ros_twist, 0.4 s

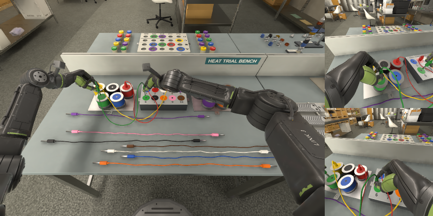R 618 83 121, 10 61 -79, 99 -10 5, 2, tips 14 34 124, 16 58 126, 7 45 63, -10 43 56, -22 42 51. L 614 313 132, 9 -61 -79, -100 -9 -4, 3, tips 14 -32 124, 16 -56 125, 7 -45 63, -10 -42 56, -22 -42 51. Base. Head 0 50. Camera 101 2 589, 64 0 -77, 0 -100 0

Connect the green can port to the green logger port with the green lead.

right_twist: {linear: {x: 0.001, y: -0.007, z: -0.019}, angular: {x: 0.02, y: 0.05, z: 0.00}}
right_gripper: {position: 0.000}
right_thumb: {thumb_x: 0.000, thumb_y: 0.000, thumb_z: 0.000}
right_index: {index_x: 0.000, index_y: 0.000, index_z: 0.000}
right_middle: {middle_x: 0.000, middle_y: 0.000, middle_z: 0.000}
right_ring: {ring_x: 0.000, ring_y: 0.000, ring_z: 0.000}
right_little: {little_x: 0.000, little_y: 0.000, little_z: 0.000}
left_twist: {linear: {x: 0.004, y: -0.002, z: -0.012}, angular: {x: 0.00, y: 0.00, z: 0.00}}
left_gripper: {position: 0.000}
left_thumb: {thumb_x: 0.000, thumb_y: 0.000, thumb_z: 0.000}
left_index: {index_x: 0.000, index_y: 0.000, index_z: 0.000}
left_middle: {middle_x: 0.000, middle_y: 0.000, middle_z: 0.000}
left_ring: {ring_x: 0.000, ring_y: 0.000, ring_z: 0.000}
left_little: {little_x: 0.000, little_y: 0.000, little_z: 0.000}
cmd_vel: {linear: {x: 0.000, y: 0.000}, angular: {z: 0.000}}
head: {pan: 0.00, tilt: 0.00}
